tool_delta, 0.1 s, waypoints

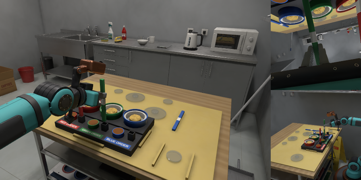R -127 311 640, 42 34 84, -89 0 45, 15. Camera 527, 1 41 91, 100 -2 0

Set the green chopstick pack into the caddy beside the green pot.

R511500505500500500499
